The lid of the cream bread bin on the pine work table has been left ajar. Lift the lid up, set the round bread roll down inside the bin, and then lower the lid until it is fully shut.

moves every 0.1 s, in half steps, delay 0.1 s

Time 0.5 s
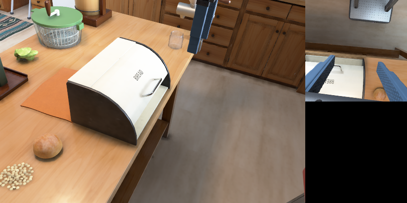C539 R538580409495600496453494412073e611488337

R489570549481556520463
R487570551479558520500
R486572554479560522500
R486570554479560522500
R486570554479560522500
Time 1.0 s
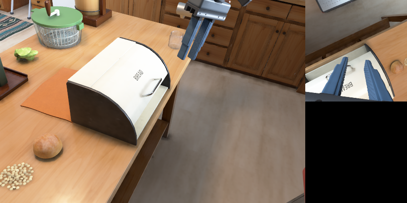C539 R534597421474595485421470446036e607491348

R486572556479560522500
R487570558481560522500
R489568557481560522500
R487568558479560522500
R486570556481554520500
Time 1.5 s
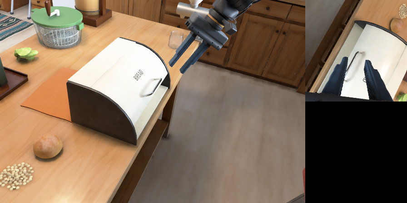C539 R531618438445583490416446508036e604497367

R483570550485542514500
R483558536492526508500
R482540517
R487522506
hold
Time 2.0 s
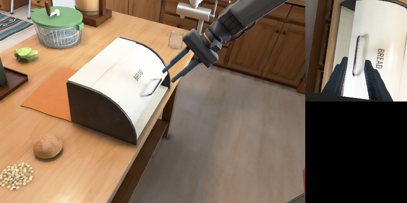C539 R527631446438578496424442530036e600504378

hold
hold
R498502499
R491510498
R485520498
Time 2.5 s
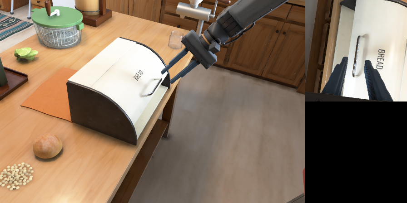C539 R526632446438578496424441529036e600504378

R475536499
R464546497
R464544497
R472534497
R483522498
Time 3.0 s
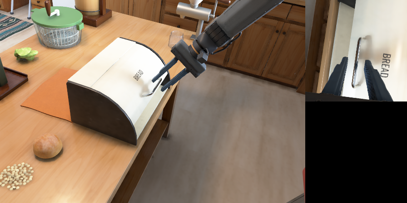C539 R518642446438578496424442529036e594510384

R489512499
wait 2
R500500500
hold
R500500500500500500471
hold
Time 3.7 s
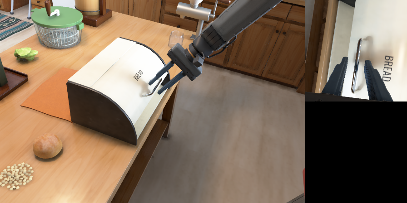C539 R516644445438578496424441529036e592511385

hold
hold
hold
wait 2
R494494502
R487484506
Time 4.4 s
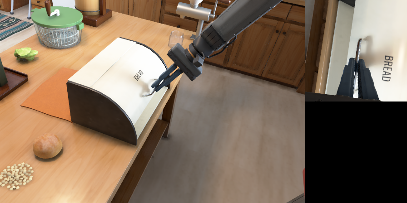C539 R516644445438578496424441529008e592511385

R472468512
R459456516500500500500
R446450521
R439450525500500500500
R435456526
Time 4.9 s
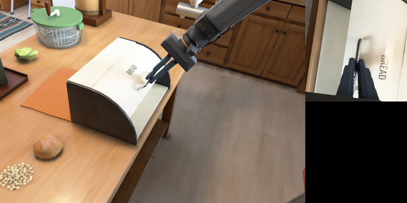C539 R508634449439579496424442530008e590510382

R431460527500500500500
R427468528
R426474531502502499500
R431482527501502498500
R437488526
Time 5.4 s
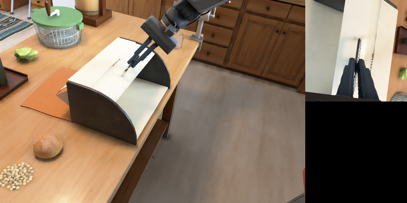C539 R490625456440580495423444530008e582515385

R451494520
R470496512501500502500
R487498506
hold
hold
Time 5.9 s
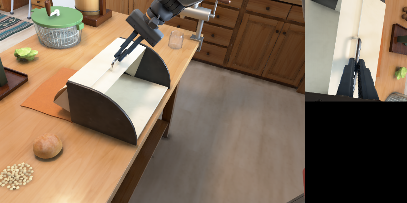C539 R481624459440580495423444530008e578519387

R499500502500500500524
hold
hold
hold
hold
hold
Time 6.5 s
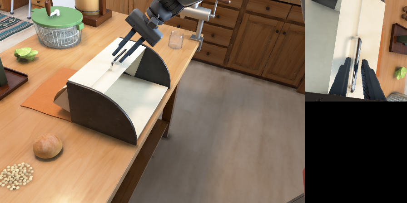C539 R481624460441580495423444530032e578519387

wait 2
R508488500500500500540
R515476496500500500540
R513464473502498501540
R502460448506492500540
R483464417516472498540
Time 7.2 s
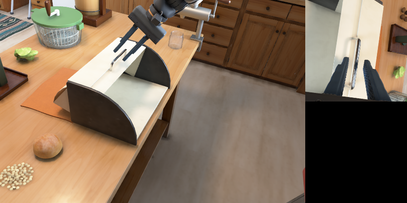C539 R483618456440580495423443528049e581513381

R465474397526454495540
R453482391531444493540
R451482391534442495533
R449488392532442495500
R447488392532442495500
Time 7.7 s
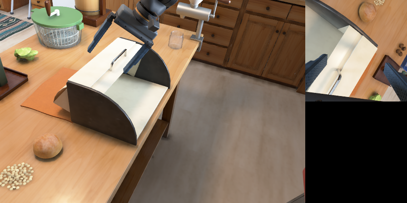C539 R473612429446584492419446477128e578506367

R442496396534440495500
R441502400534440495500
R438518405532440495500
R438536411532442495500
R441564429532442497500
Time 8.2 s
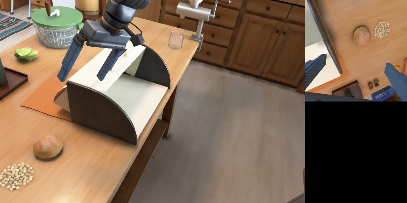C539 R457614402456589492445466424128e569507357

R446584446532442497500
R454600469532444495500
R459606480532444495500
R465604493524456497500
R470588498516474500500
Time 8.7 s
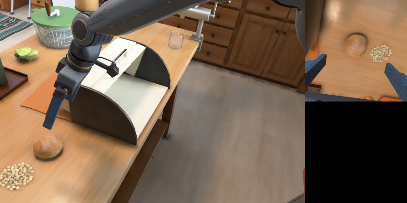C539 R444638391463593498493494400128e552521356

R480564501509488502500
R487538499
R494516500
hold
R500500500
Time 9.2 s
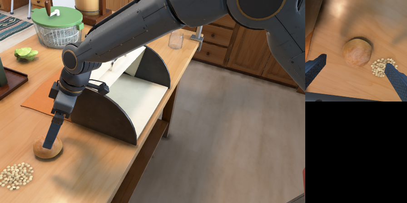C539 R439651391463593499501500400128e547526357

hold
R500502500
R494514500
R487532499
R477560498
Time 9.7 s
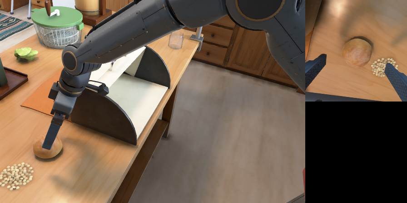C539 R438653391462593499501500400128e545529358

R470576498
R470574498
R477556500
R485536500
R492522500
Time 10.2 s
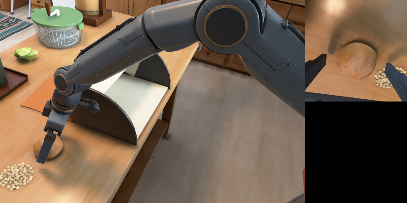C539 R432669391463593499501500400128e537540360

R496508501
R498502501
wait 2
R500500500500500500460
R500500500500500500460
R500500500500500500460
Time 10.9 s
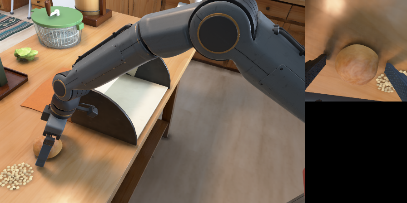C539 R431672391462593499501500400128e536543360

hold
R500498500500500500460
R500498500500500500479
R500500500
hold
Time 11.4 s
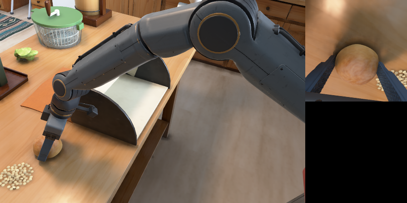C539 R431672391462593499501500400088e536543360

hold
hold
R500492500
R500482500
R502466499
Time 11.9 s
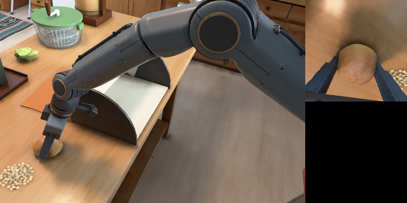C539 R431670391462593499501500400074e536542360

R506448500
R508446500
R510458499
R508478498
R504490499
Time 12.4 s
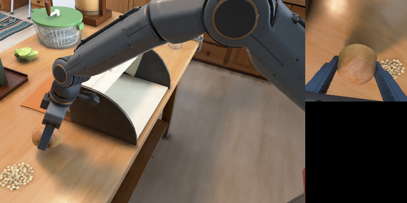C539 R433659390462593500501500400073e540535358

hold
hold
R500498500
hold
hold
hold
R500498500
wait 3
R506486500
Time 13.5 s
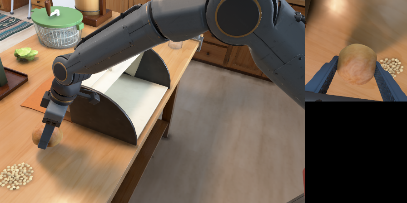C539 R433659390462593499501500400073e541534358

R515470500
R531444498500502500500
R549426497500504500500
R568412500500508500500
R580414503499512498500
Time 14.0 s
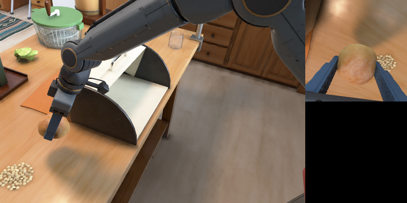C539 R443643390462592501498500400073e552520355

R588418509499512498500
R594426516499512498500
R603436526499514498500
R603448534499514498500
R605464550499514498500
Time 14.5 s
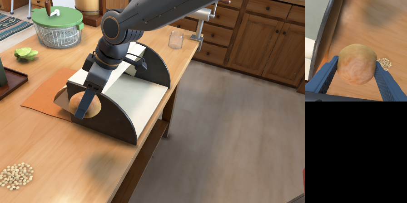C539 R466626394462592505487500401073e570505351

R602482563499514498500
R594502576499514498500
R582520587499514498500
R568540595499514498500
R554554599501514498500
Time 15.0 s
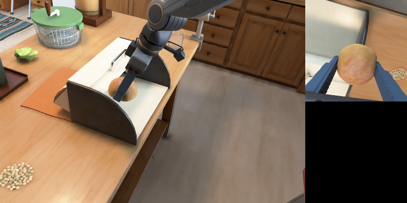C539 R492627416463592509473499404073e584499356

R539564597501514498500
R530570593501514498500
R519578592502510499500
R511584584
R503590578
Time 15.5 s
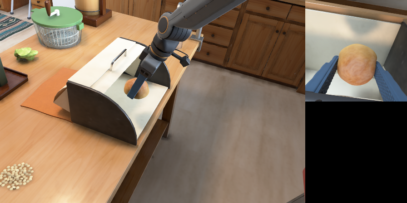C539 R500646441465593513464499407073e578510374

R498592569
R494582552
R493568533
R492550517
R494534510
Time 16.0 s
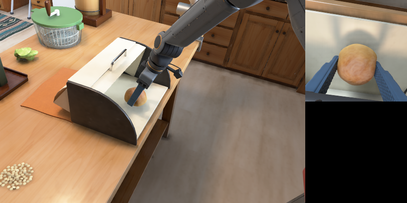C539 R498666453465593513464500407073e570525388

R495520504
R496510501
hold
hold
R500500500
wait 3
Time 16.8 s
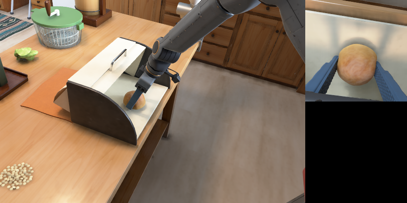C539 R498669454465593513464500407073e569527389

R500500500500502500537
hold
hold
hold
hold
hold
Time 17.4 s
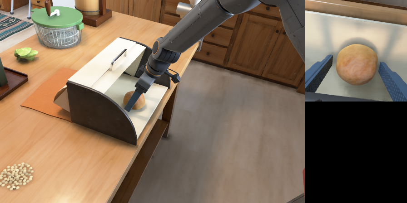C539 R498669454465593514463500407110e569527389

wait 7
R500502500
hold
R500500500
hold
R500498500
R506488498
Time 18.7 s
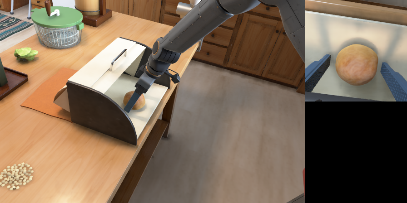C539 R498669454465593514463500407110e569527389

R511472495
R521444492496502501500
R528424488492510502500
R530418490481530505500
R526424491467548509500
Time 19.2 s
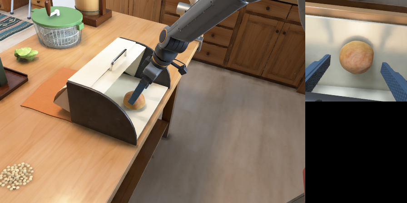C539 R503654451464593511454493411110e577517383

R521426494462556513500
R513424496462556513500
R501426502462554513500
R492426508460554513500
R479428514460556513500
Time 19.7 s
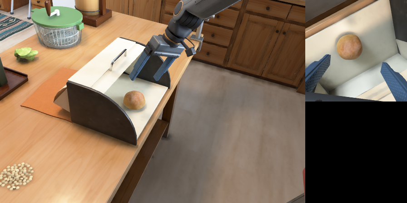C539 R506634451456590499421460454110e585510380

R467432517462556513500
R458436522462556513500
R455440525463554515500
R453450525466550513500
R456456522472542510500
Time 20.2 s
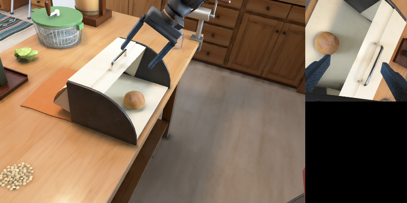C539 R496618457445583495417445509110e586511381

R466466518481528507500
R477476515491514505500
R488488508
hold
hold
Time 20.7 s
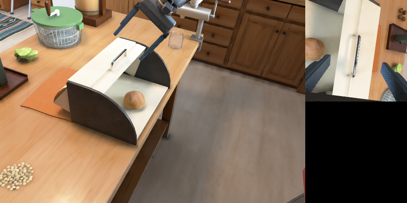C539 R490612460440580495423444530110e585513383

R500498500
R500498500500500500460
R500500500500500500460
R500502500500500500460
hold
R500500500500500500460
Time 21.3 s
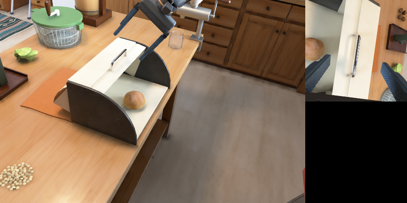C539 R490612460440580495423444530098e585513383

R499500498500500500460
R499500498500500500460
hold
hold
hold
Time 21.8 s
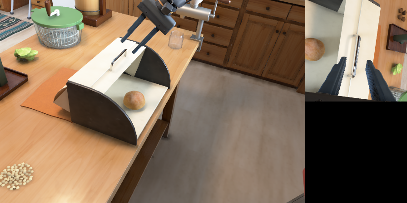C539 R490612460440580495423444530030e585513383

R498500501
R494506500
R487516499
R477530498
R468542498
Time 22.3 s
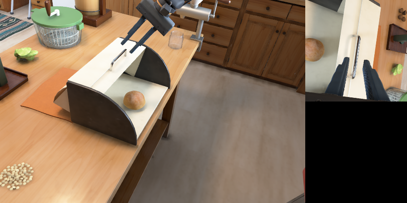C539 R488614460440580495423444530030e583515384

R468542498
R474534497
R483522498
R490514501
hold
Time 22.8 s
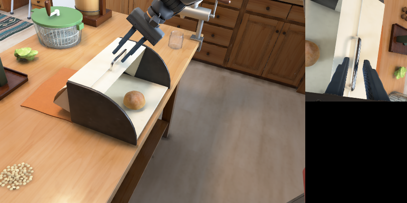C539 R481623460441580495422444530030e578519387

hold
hold
R499500498500500500477
hold
hold
hold
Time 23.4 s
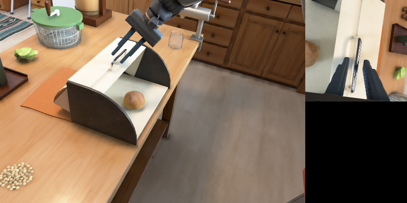C539 R481624459440580495423444530030e578519387

hold
hold
R506500498
R515500494
R536504486
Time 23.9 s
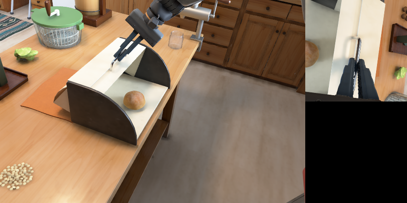C539 R481624459440580495423444530008e579519386

R556508478501500502500
R573518472
R581526469500500500500
R581536469500500500500
R576544469
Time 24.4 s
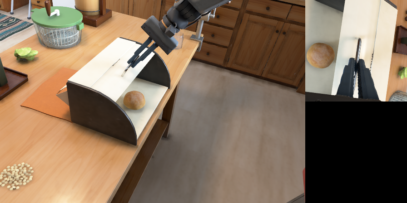C539 R495627454439579496424442530008e586512383

R573554472500500500500
R569560473
R561566475498500501500
R554570477
R548576478500500500500
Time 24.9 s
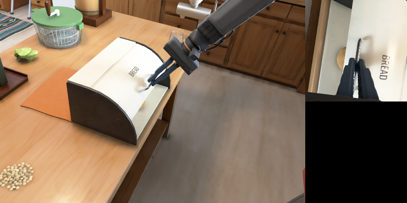C539 R514641446437578497425441529008e592510384

R541580483
R531572485499500502500
R522560490
R514544492
R509528493
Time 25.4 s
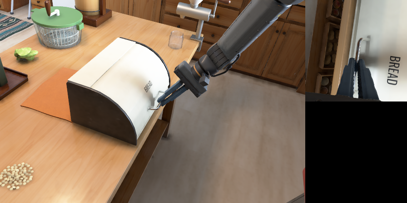C539 R524661443436577497426439529008e592518394

R505518495
R503510495
R503510495
hold
hold
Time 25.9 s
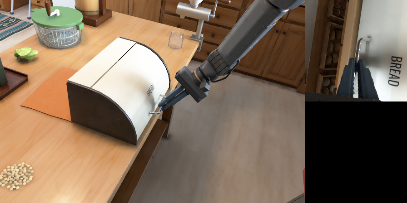C539 R525664442436576498426439529008e592519395

R503510495499500498522
hold
hold
hold
hold
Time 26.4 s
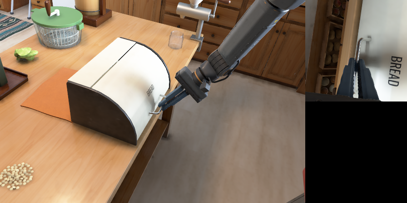C539 R525665442436577498426439529027e592520395

hold
R502494501
R511484503
R525466501
R542444503
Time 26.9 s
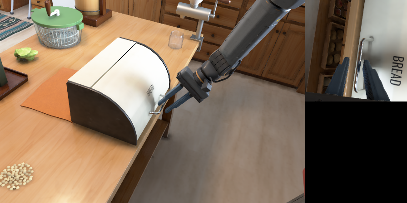C539 R527663442436577497426440529030e593519394

R553424504
R555412504
R548410501
R540412503
R532426502
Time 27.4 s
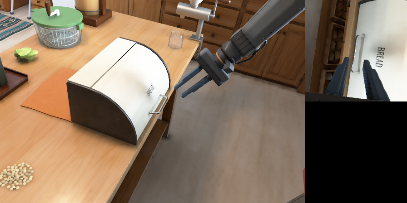C539 R541639443436577498426439529030e606504380

R521448500
R509474502
R502490501
R500498500
hold
